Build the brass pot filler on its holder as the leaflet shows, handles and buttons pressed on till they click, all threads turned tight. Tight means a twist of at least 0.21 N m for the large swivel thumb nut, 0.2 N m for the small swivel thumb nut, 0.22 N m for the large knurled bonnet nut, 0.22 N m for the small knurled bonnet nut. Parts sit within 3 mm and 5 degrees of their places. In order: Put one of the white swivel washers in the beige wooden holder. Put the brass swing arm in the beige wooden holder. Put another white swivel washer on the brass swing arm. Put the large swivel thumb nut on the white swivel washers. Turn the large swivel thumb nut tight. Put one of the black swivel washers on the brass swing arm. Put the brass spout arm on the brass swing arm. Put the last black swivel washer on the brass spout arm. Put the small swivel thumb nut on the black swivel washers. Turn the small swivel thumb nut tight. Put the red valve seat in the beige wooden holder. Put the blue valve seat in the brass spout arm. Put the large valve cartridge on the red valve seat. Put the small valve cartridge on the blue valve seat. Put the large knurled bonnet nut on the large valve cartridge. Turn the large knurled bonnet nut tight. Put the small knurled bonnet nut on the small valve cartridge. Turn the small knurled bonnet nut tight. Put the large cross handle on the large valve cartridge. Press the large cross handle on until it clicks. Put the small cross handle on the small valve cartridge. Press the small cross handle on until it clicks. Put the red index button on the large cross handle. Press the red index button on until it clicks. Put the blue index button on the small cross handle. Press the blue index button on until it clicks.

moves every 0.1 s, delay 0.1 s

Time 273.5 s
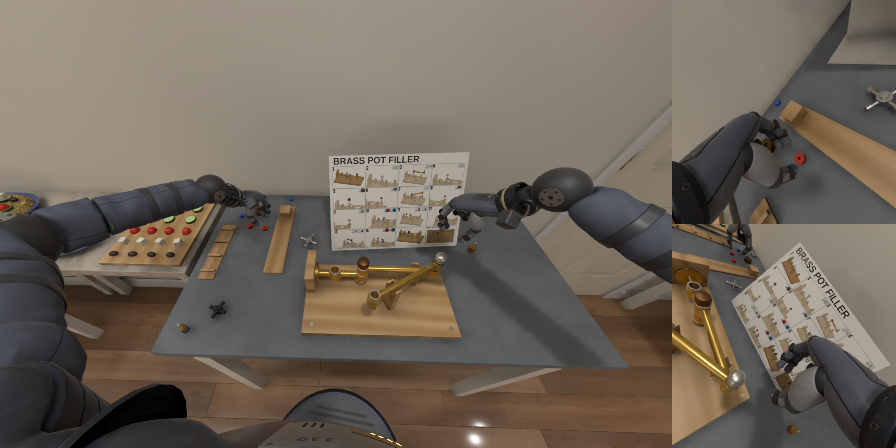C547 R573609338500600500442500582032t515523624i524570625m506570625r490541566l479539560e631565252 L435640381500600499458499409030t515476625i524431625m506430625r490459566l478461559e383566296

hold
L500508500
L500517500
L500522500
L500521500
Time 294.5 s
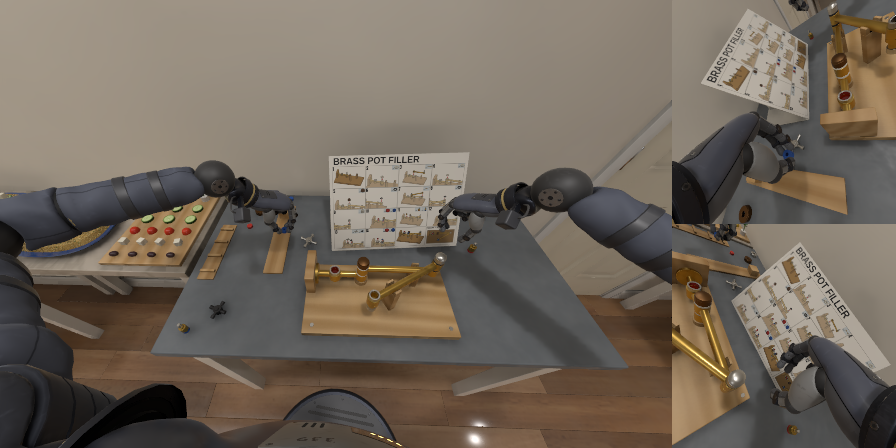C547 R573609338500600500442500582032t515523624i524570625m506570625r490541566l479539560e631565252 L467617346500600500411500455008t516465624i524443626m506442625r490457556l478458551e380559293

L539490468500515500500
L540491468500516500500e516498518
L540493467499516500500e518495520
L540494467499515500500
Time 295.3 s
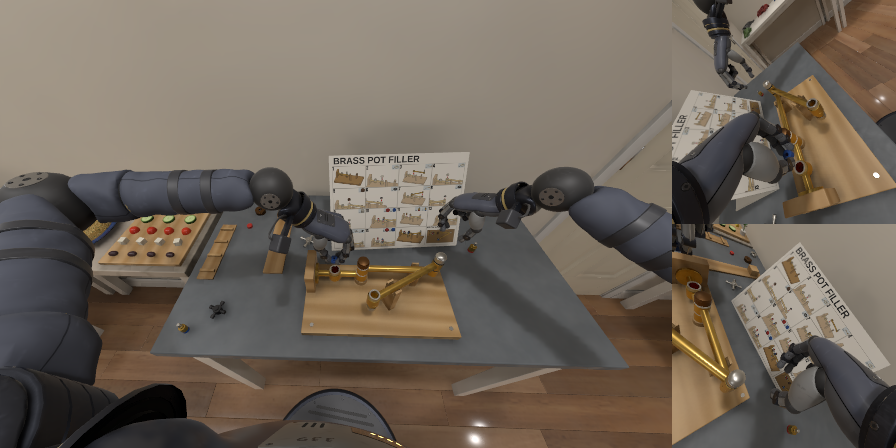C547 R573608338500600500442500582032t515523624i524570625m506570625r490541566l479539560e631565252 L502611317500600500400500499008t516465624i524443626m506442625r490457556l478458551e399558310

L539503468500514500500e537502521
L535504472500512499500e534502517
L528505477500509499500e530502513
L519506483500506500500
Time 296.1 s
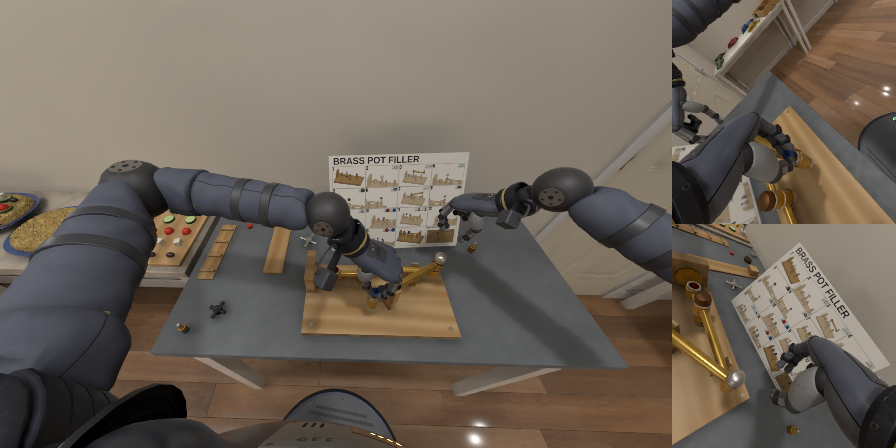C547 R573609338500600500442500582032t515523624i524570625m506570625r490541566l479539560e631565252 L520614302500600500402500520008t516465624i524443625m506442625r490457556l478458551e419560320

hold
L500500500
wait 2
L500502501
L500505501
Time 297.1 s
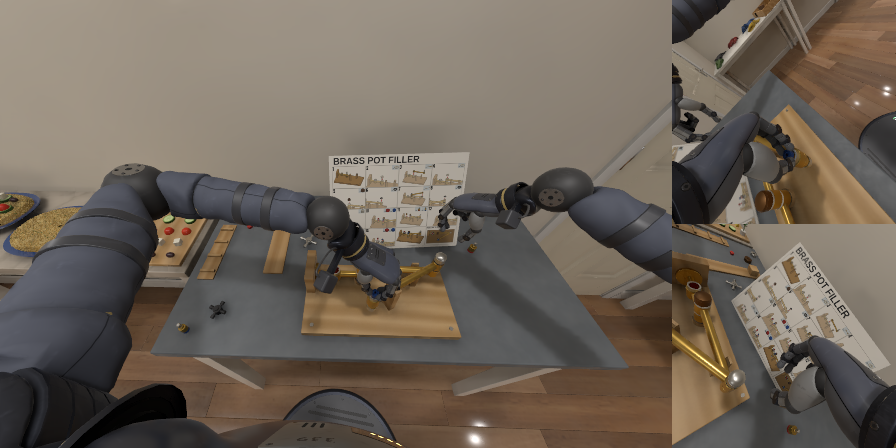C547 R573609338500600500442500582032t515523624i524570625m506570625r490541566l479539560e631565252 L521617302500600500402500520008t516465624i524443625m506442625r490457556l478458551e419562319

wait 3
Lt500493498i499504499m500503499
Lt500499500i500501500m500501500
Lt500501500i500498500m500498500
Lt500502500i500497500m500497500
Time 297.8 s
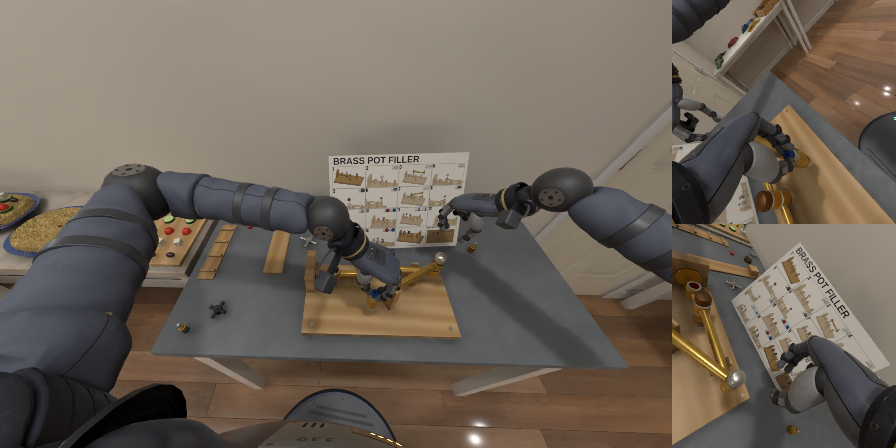C547 R573609338500600500442500582032t515523624i524570625m506570625r490541566l479539560e631565252 L521617302500600500402500520010t516467625i524442626m506442625r490457556l478458551e419561319

Lt500503499i500496499m500495500
Lt500504500i500493500m500494501r500501502l500501501
Li500495500m500494501r500503503l501503503
Lm500494501r500502506l500502505
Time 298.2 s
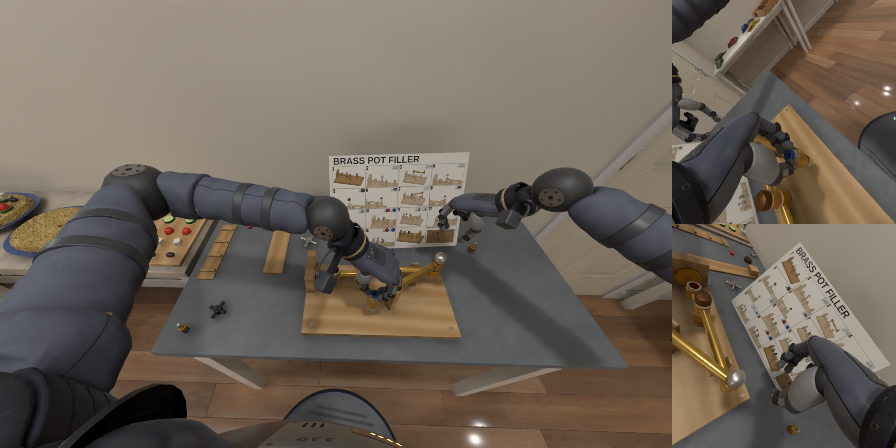C547 R573609338500600500442500582032t515523624i524570625m506570625r490541566l479539560e631565252 L520617302500600500402500520018t515471624i524437625m506437625r490458557l478459551e419562319

Li499499500m500498500r500501504
Lr500500503l500500502
Lm500501500r500500502l501500502
Lm500501500r500500502
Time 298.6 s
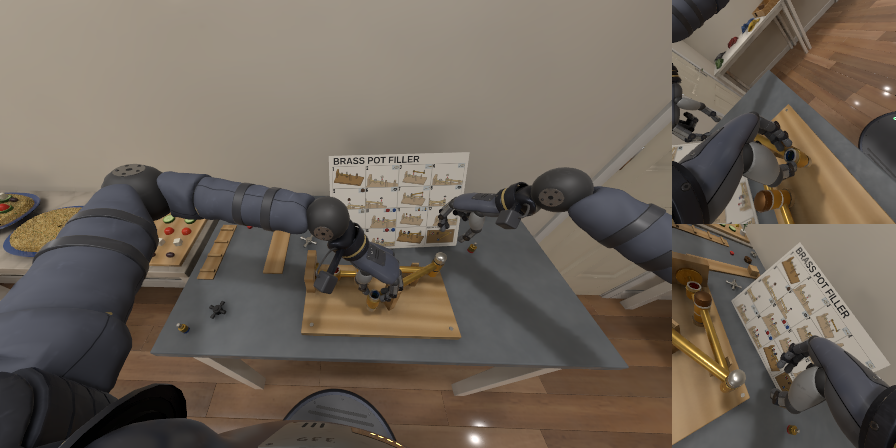C547 R573609338500600500442500582032t515523624i524570625m506570625r490541566l479539560e631565252 L520617302500600500402500520022t515472624i523435626m506434625r490460563l479461557e419562319

Lr500500502
R505502502t500503499i500499500m500498499 L499496500r500500502l500500502
R513506507t501508499i500497500m500496499r500500498l500500498 L498489501r500500502
R522511512500499500500t500503500i500499500m500498500r500499500l501500500 L493484504500499500500r500500502l500500502
R531517516t500507499i499497500m500497500r500500499l500500499 L483484510500496500500
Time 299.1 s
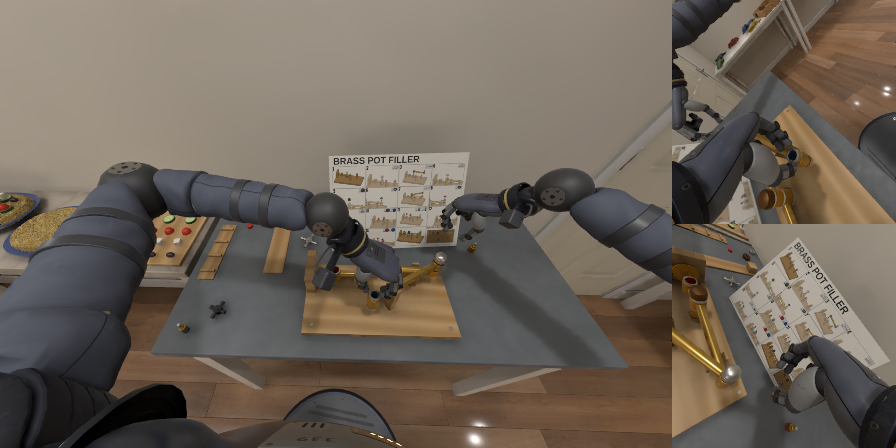C547 R579611341500600500442500581024t516529624i524568625m506567625r490540565l479539559e631566252 L519613303500600500402500520022t515472625i523435626m506435625r490460565l478461559e417560319

R537521518t499496501i500501501m500502501r500500501l500500501 L472484516500493500500
R540523518i500501500r500500501 L464482519499491500500
R540524517 L459481521499489500500
R540524516 L457481522500488500500e459489475
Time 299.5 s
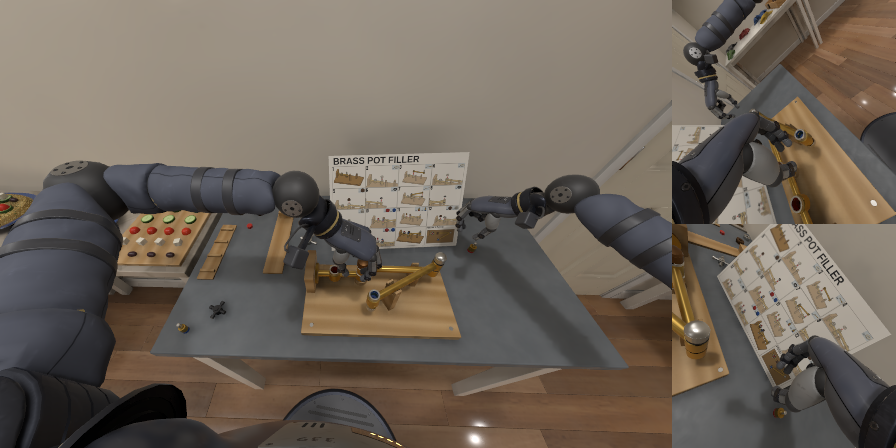C547 R596621348499600500442500581029t515525625i524569625m506569626r490540566l478539559e630570253 L505605311500600500400500506022t515472625i523435626m506435625r490460566l479461559e401556312

R537523515 L458482521500489500500e461488472
R532520514e493506512 L458482520500488501500
R524517510 L458482520500487501500
R515511507 L457481520500487500500
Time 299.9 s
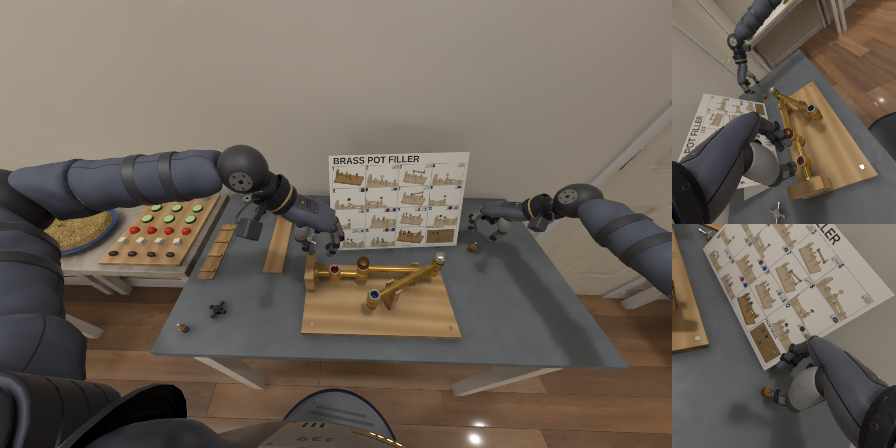C547 R610630354499600500442500581029t515525625i524569625m506569626r490540566l478539560e626573258 L486597320500600500401500488022t515472625i523435626m506435625r490460566l479461559e385552299

R507508503 L457481519500488500500
R503503502 L457481519500487501500
L458480518500486501500
L459479518500487500500
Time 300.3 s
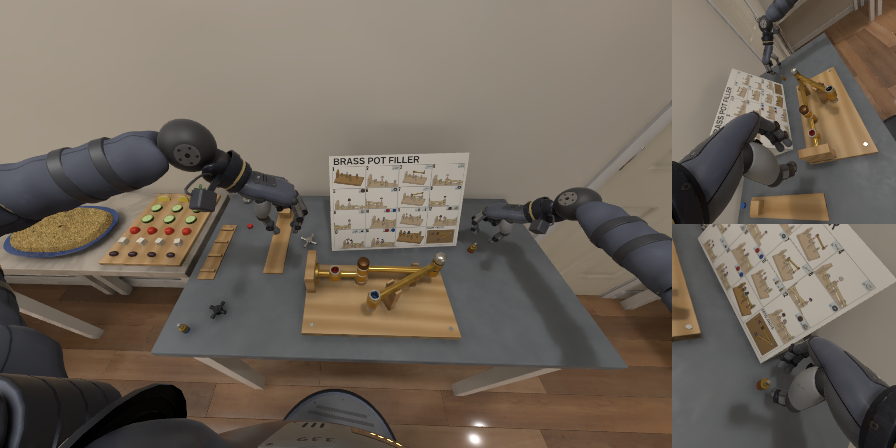C547 R612633355500600500442500581029t515525625i524569625m506569626r490540566l478539560e626574259 L467589329500600500405500468022t515472625i523435626m506435625r490460566l479461559e374551286

L459478518500487500500
L459477517500487501500
L463478516500487501500
L469480514500489500500
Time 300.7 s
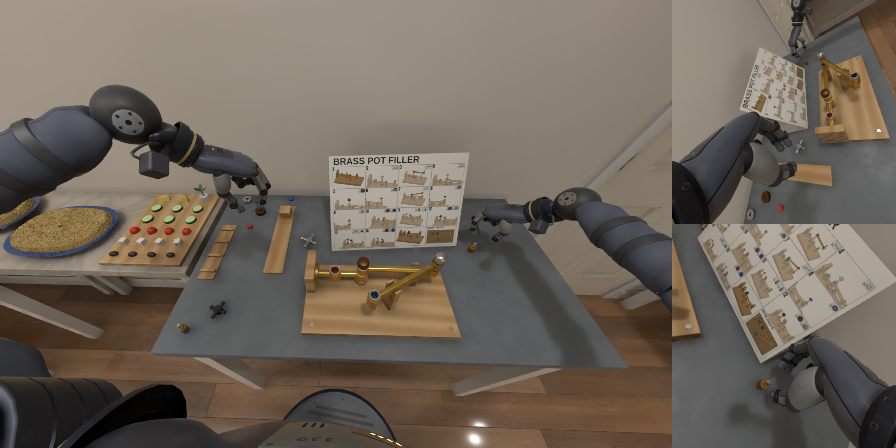C547 R612633355500600500442500581029t515525625i524569625m506569626r490540566l478539560e626574259 L450579336500600500413500450022t515472625i523435626m506435625r490460566l479461559e369550276

L476485511500492500500
L483489508500495501500
L490494505500497501500
hold
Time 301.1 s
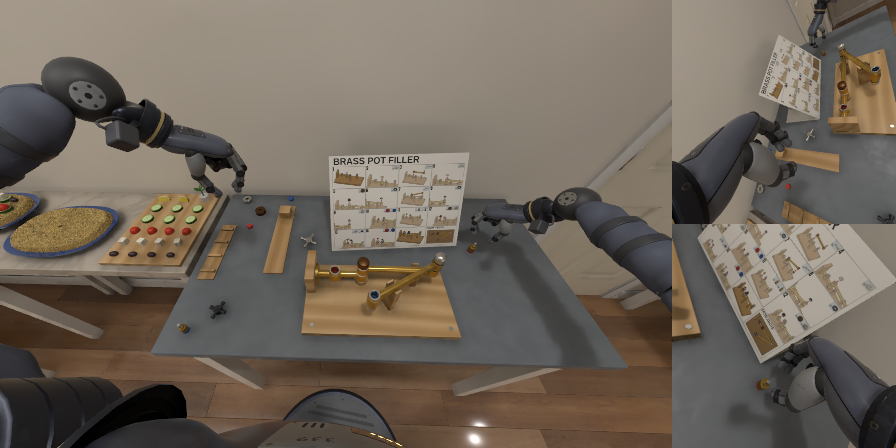C547 R612633355500600500442500581029t515525625i524569625m506569626r490540566l478539560e626574259 L442574340500600500418500442022t515472625i523435626m506435625r490460566l479461559e368550274

hold
hold
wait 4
R500508499
R499516499
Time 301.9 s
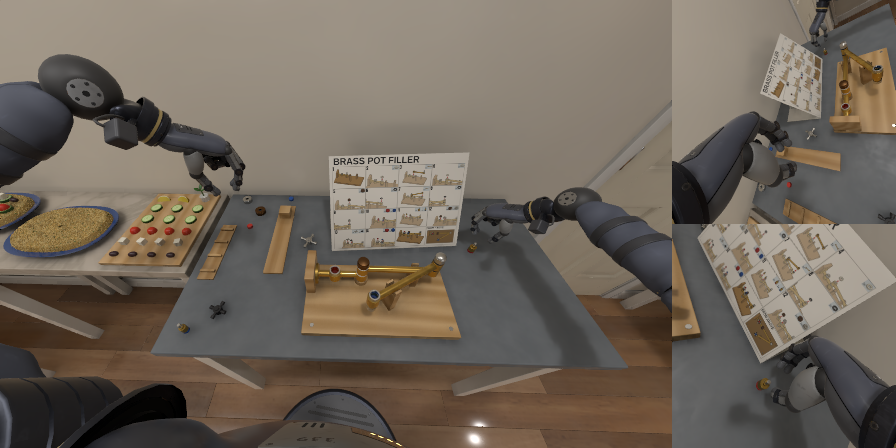C547 R612633355500600500442500581029t515525625i524569625m506569626r490540566l478539560e626575259 L442574340500600500418500442022t515472625i523435626m506435625r490460566l479461559e368550274

R499521500
R500523500
R500522500
R500518500
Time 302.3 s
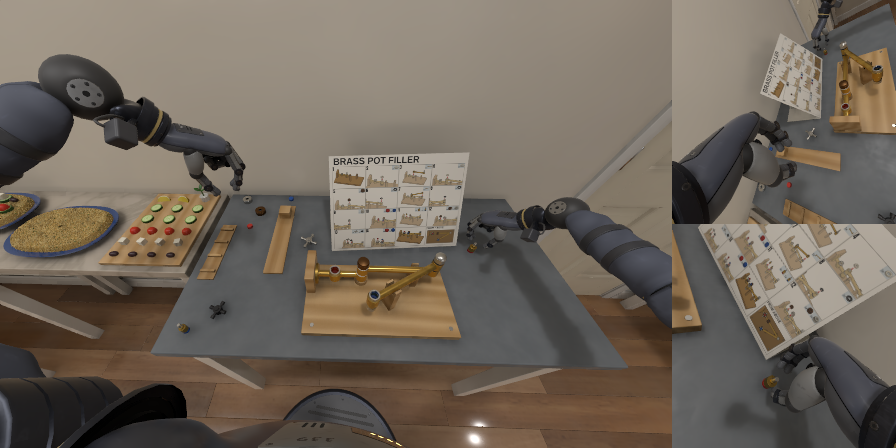C547 R612642355500600500442500581029t515525625i524569625m506569626r490540566l478539560e623579260 L442574340500600500418500442022t515472625i523435626m506435625r490460566l479461559e368550274

R500513500
R500509500
R500504500
hold
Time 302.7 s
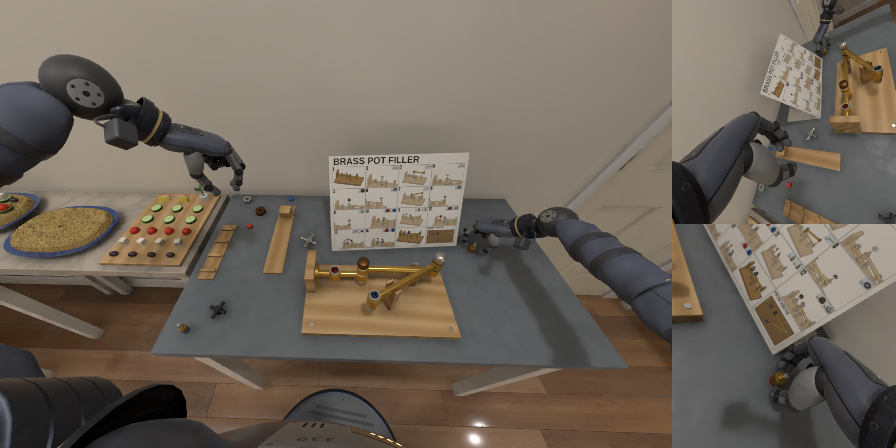C547 R612648355500600500442500581029t515525625i524569625m506569626r490540566l478539560e622581261 L442574340500600500418500442022t515472625i523435626m506435625r490460566l479461559e368550274

hold
Rt500507500i500496500m500494500
hold
Ri500496500
Rt500506499i500496500m500494499
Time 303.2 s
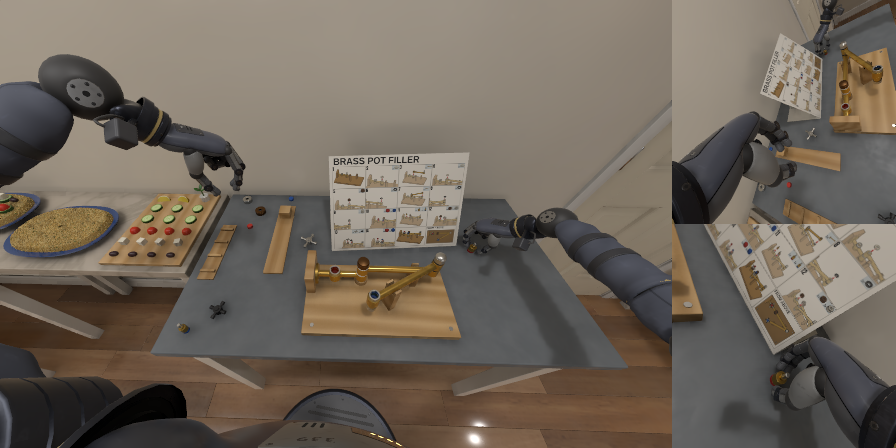C547 R612648355500600500442500581020t515530625i524566625m506564626r490540566l478539560e622581261 L442574340500600500418500442022t515472625i523435626m506435625r490460566l479461559e368550274

Rt500505500i500496500m500494500
Rt501500500i500496500m500499500
Ri500495500
Rt501507498i500498499m500496498
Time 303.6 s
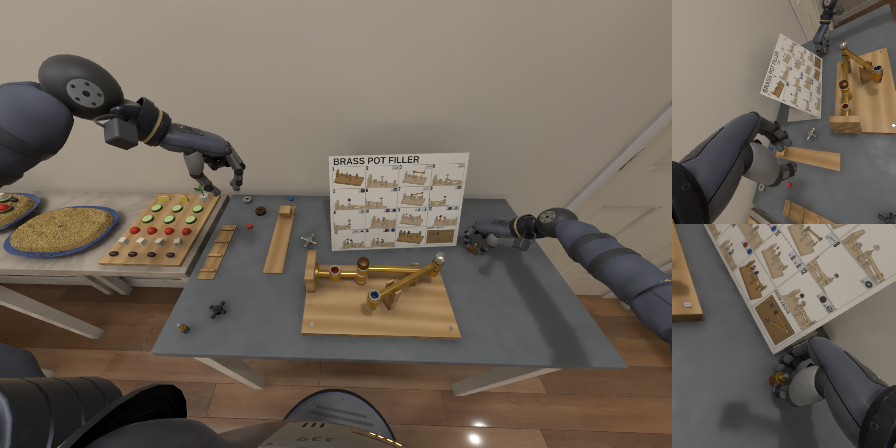C547 R612648355500600500442500581016t515531625i524562626m506562626r490540566l478539560e622581261 L442574340500600500418500442022t515472625i523435626m506435625r490460566l479461559e368550274

Rt501515495i499496498m500492497r500500497l501500498
Rt501518495i499496498m499492497
Rt501516495i499494498m499492497r500500497l501500497
Rr500500497
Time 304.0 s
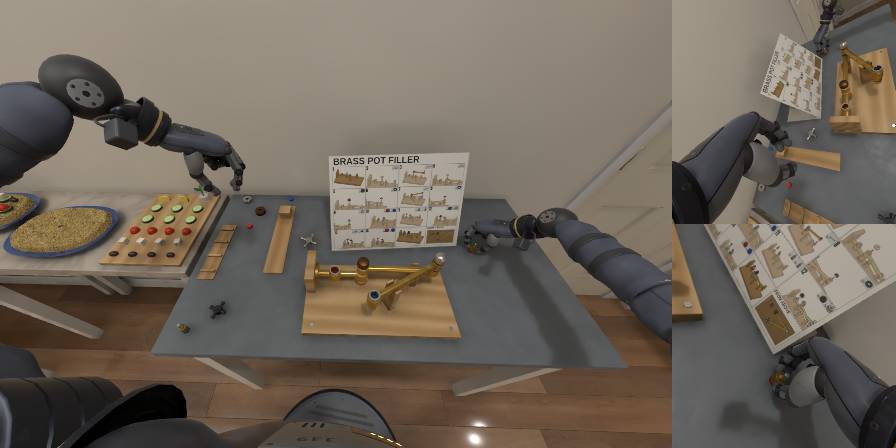C547 R612648355500600500442500581013t516534624i524562625m506561626r490540564l479539558e622581261 L442574340500600500418500442022t515472625i523435626m506435625r490460566l479461559e368550274

Rr500500497l500500498
Rt500514495r500500497l500500498
hold
R500497500r500500497l500501498
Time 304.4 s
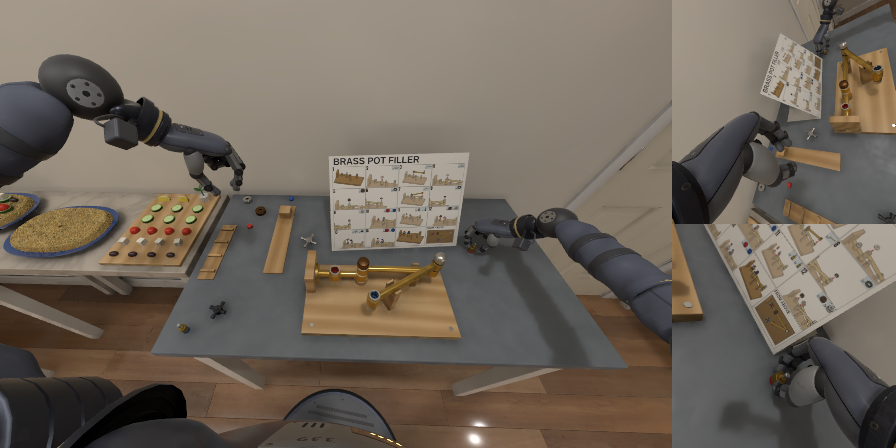C547 R612648355500600500442500581013t515534624i524562625m506561626r490540560l479539555e622581261 L442574340500600500418500442022t515472625i523435626m506435625r490460566l479461559e368550274

R500490500
R495485498t500514496l500501498
R487483495r500501498l500501498
R477481491
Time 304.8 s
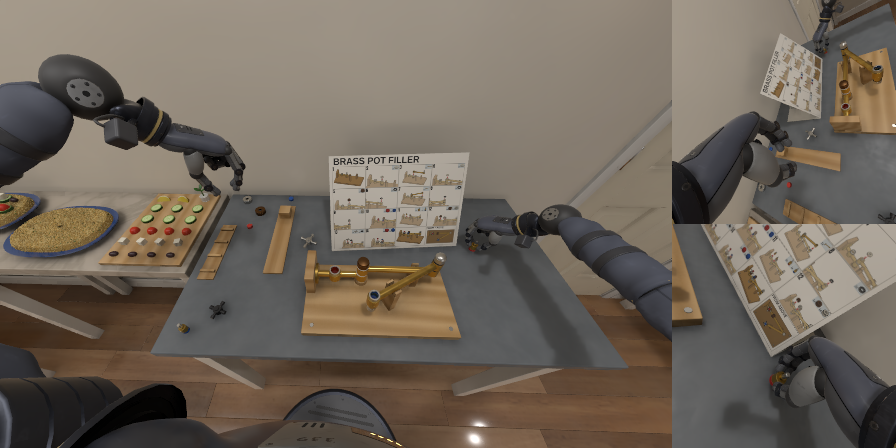C547 R610643355500600500442500581013t515534624i524562625m506562626r490540558l479541553e624579259 L442574340500600500418500442022t515472625i523435626m506435625r490460566l479461559e368550274

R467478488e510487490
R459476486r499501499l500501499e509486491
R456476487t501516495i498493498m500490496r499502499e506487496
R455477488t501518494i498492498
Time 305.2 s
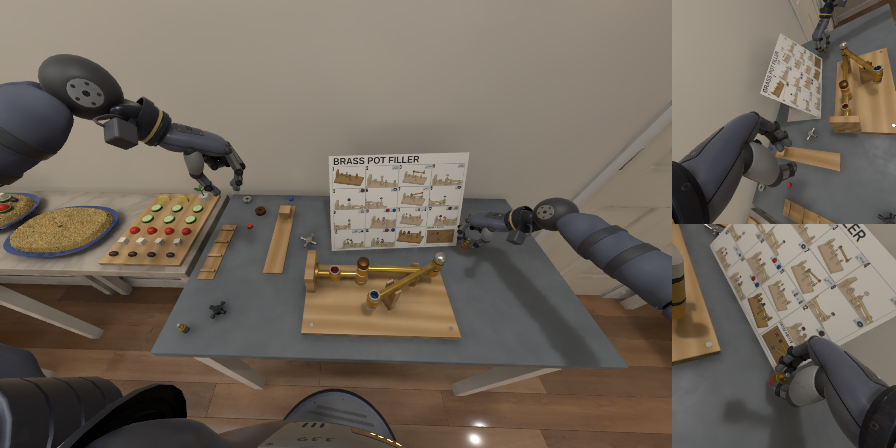C547 R595634350500600500442500581013t515534624i524562625m506562626r490541556l478542551e628573255 L442574340500600500418500442022t515472625i523435626m506435625r490460566l479461559e368550274

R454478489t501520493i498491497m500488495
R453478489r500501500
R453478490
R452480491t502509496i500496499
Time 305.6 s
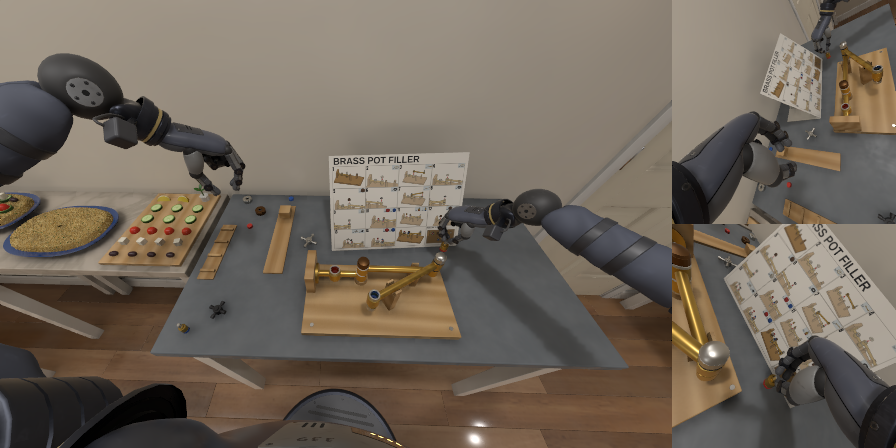C547 R575624345500600501442500581000t515546621i522556623m506553623r490543556l478542551e628571257 L442574340500600500418500442022t515472625i523435626m506435625r490460566l479461559e368550274

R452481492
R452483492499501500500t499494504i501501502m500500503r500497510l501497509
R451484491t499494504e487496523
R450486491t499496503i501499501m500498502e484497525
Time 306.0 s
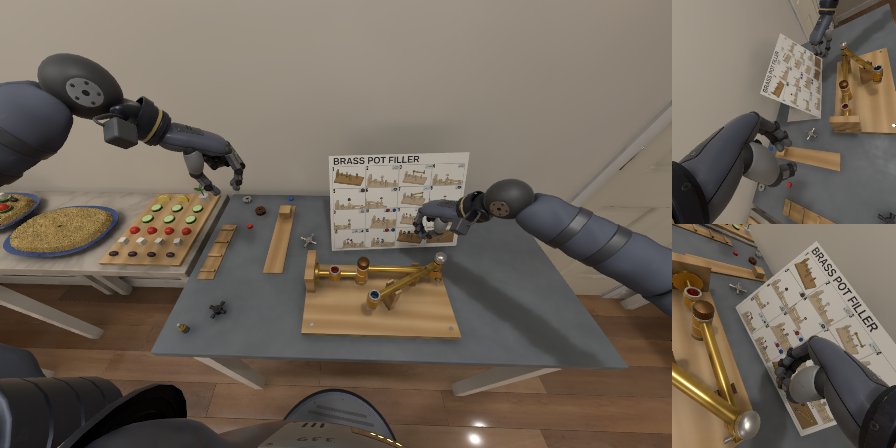C547 R554616341500600500442500582000t516544623i523556624m506554624r490541561l479540555e623570266 L442574340500600500418500442022t515472625i523435626m506435625r490460566l479461559e368550274

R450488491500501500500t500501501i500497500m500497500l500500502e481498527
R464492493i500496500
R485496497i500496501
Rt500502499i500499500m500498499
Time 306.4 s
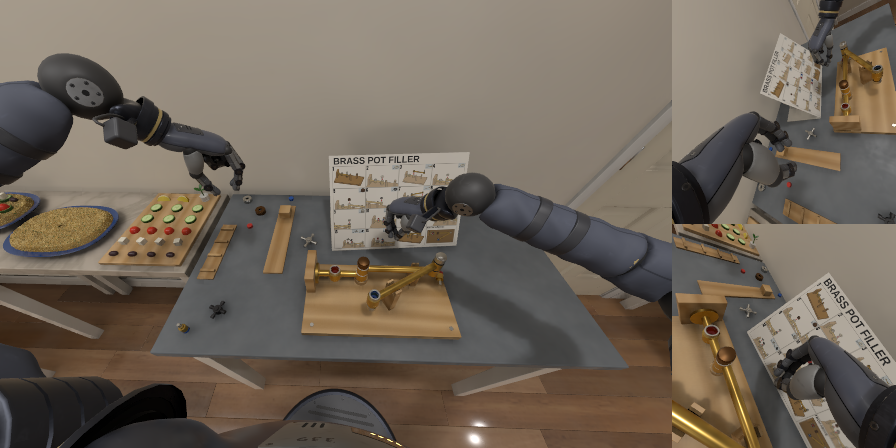C547 R536611338501600500443500582000t515542625i524554625m506552626r490540566l479539560e617569274 L442574340500600500418500442022t515472625i523435626m506435625r490460566l479461559e369550274

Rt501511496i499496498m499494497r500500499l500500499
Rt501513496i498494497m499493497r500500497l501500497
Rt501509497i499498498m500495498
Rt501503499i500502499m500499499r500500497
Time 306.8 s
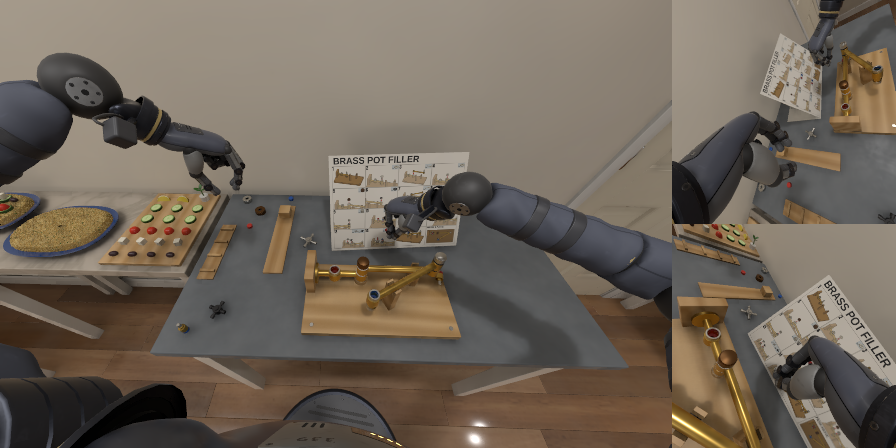C547 R536611338500600500443500582000t515543625i523550625m506550625r490540564l479539558e617569274 L442574340500600500418500442022t515472625i523435626m506435625r490460566l479461559e368550274

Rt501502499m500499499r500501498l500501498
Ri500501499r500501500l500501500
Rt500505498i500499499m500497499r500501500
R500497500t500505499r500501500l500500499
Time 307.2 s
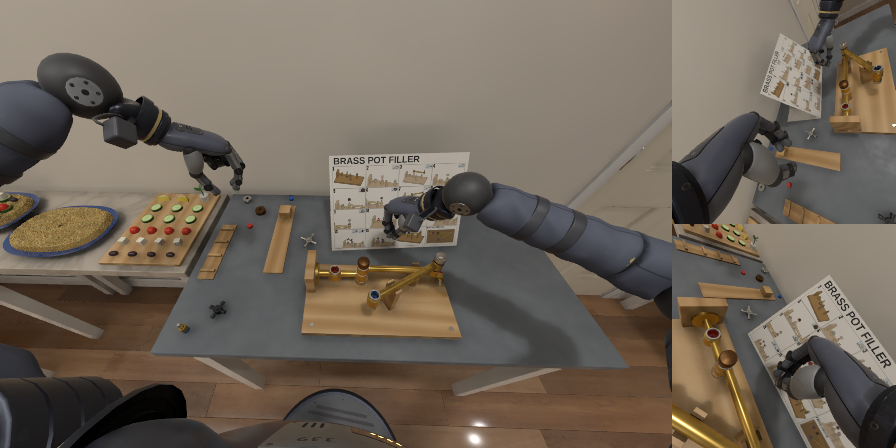C547 R536611338500600500443500582000t515543624i523553625m506551625r490541562l479540556e617569274 L442574340500600500418500442022t515472625i523435626m506435625r490460566l479461559e368550274

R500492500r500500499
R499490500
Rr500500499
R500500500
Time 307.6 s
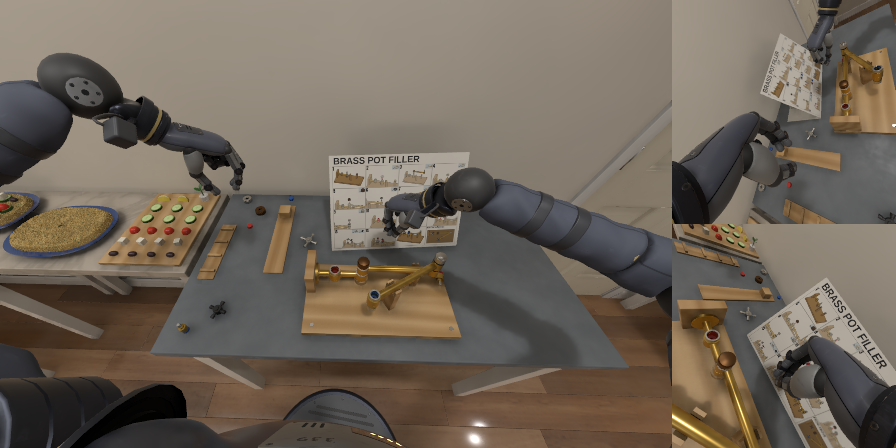C547 R536608338500600500443500582000t515544625i524553625m507551626r490541561l479540555e617568275 L442574340500600500418500442022t515472625i523435626m506435625r490460566l479461559e368550274

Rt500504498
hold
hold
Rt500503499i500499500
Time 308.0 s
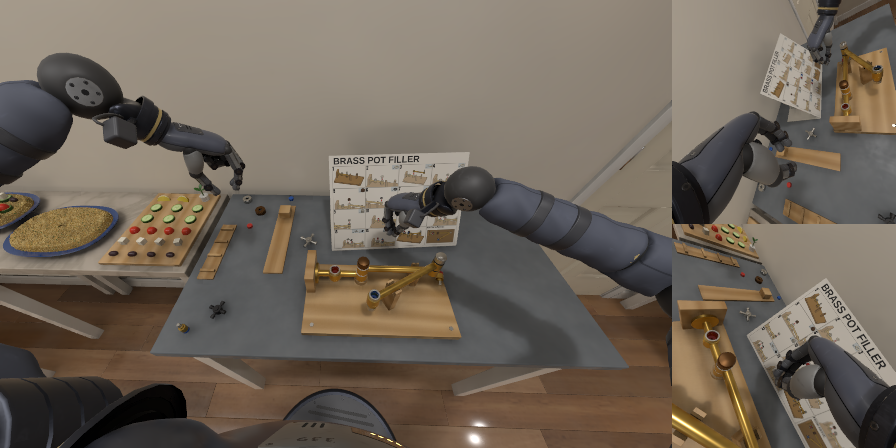C547 R536609338500600500443500582000t515544624i524553625m506551626r490541561l479540555e617568275 L442574340500600500418500442022t515472625i523435626m506435625r490460566l479461559e368550274

Rt499493502i500510503m499496497
Rt500478504i498527504m498487479r500500501
Rt498458502i496539502m499488461r500500502l500500502
Rt500454498i495537498m500497456r500499504l501499503
Rt501466496i496525496m501504473r500499504
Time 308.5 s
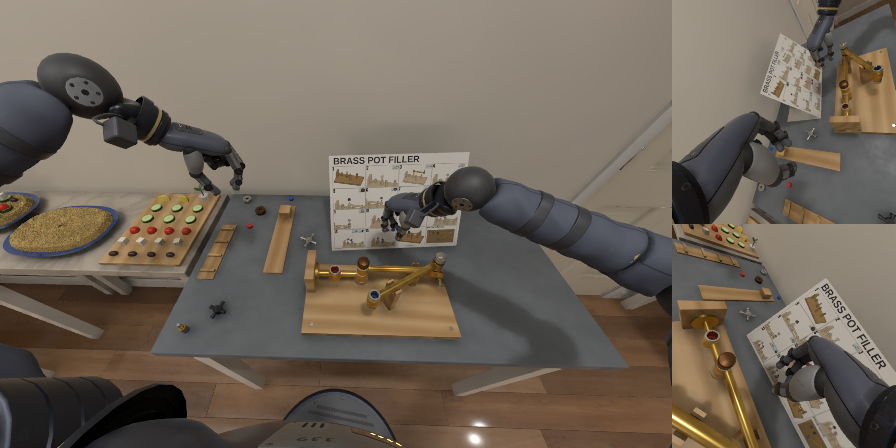C547 R536609338500600500443500582032t514515628i522585629m505538595r490541562l478540556e617568275 L442574340500600500418500442022t515472625i523435626m506435625r490460566l479461559e368550274

Rt501481496i495515496r500500502l500499502
Ri496509497m501502496r500500502l500500502
Rr500500501
hold
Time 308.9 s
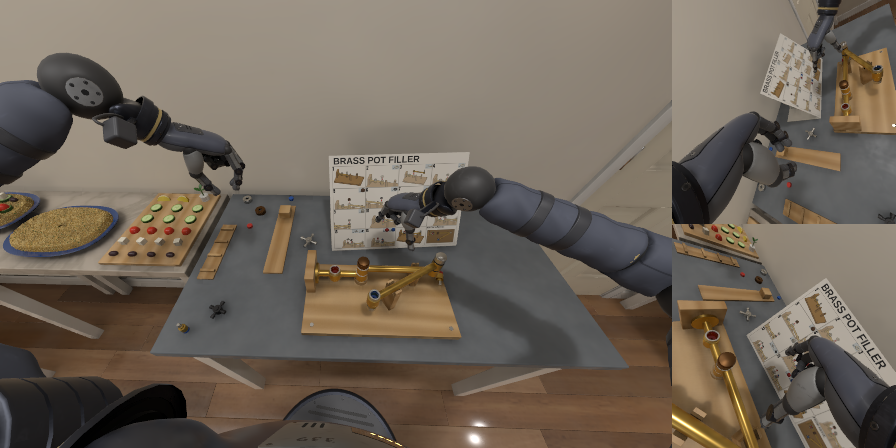C547 R536609338500600500443500582070t515489623i516604624m506543576r490540566l479539559e617568275 L442574340500600500418500442022t515472625i523435626m506435625r490460566l479461559e368550274

R500495499t500507501i499493501
R501484498t500511501i500489501
R504473495502498500500t500514501i500488501
R509464488504494499500t500512500i500487500
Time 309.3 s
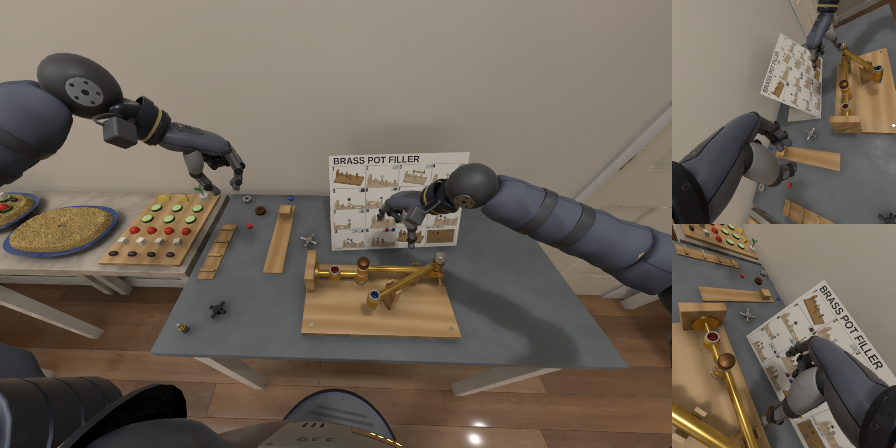C547 R536604338500600500443500582059t515497624i515596625m506544575r490540566l479539560e618565274 L442574340500600500418500442022t515472625i523435626m506435625r490460566l479461559e368550274

R515465481507491499500t500512500i500486500
R520478475509489499500t500513500i500487500
R522493472511487498500t500513500i500487500
R523506472512487497500t500511500i500488500
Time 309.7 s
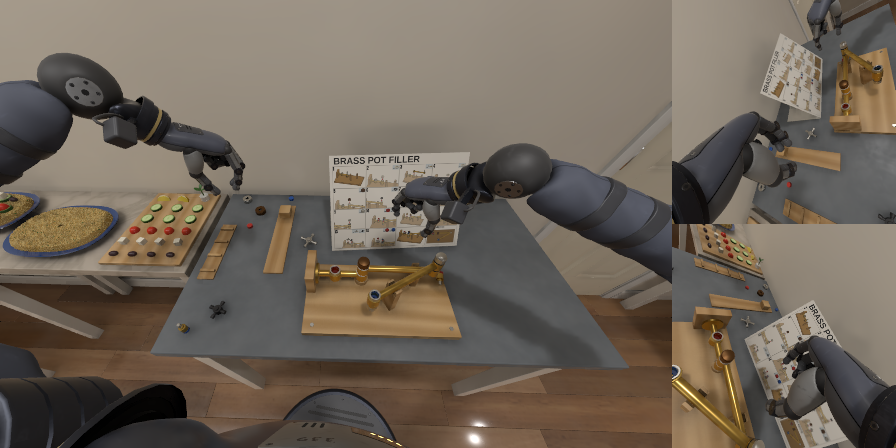C547 R543592330501599512432492573035t515512624i515580625m506544575r490540566l479539560e627562261 L442574340500600500418500442022t515472625i523435626m506435625r490460566l479461559e368550274

R522514475512487497500t500509500i500495500
R521520477513487497500t500507500i500496500
R520524479513487496500t500502500i500497500
R520527481513488495500i500499500
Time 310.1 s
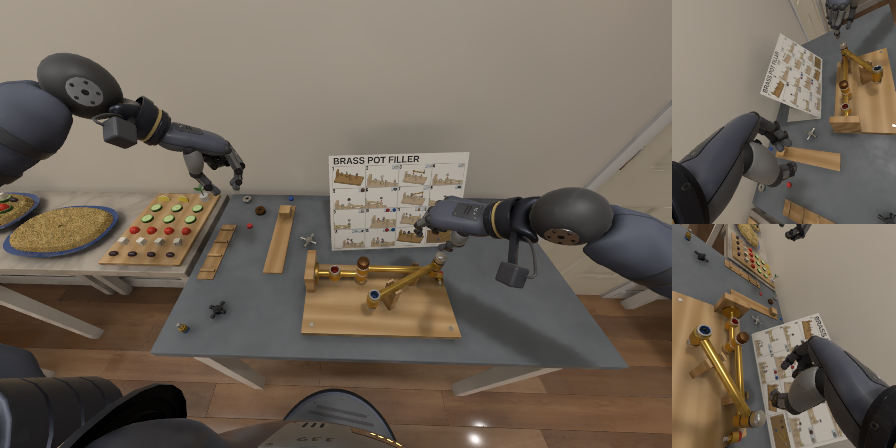C547 R553599319502595532418483555020t515523625i515572625m506543575r490540566l479539560e635563240 L442574340500600500418500442022t515472625i523435626m506435625r490460566l479461559e368550274

R520530484514488495500t501508498i501490498m500500498r500500498l500500499
R520532487514489496500t500502500i500498500m500500499r499500500l501500500
R520534490514489496500t501510498i501491498m500500498r500500498l500500499
R519535493514489495500t499497501i499504501m500500501r500500501l500500501
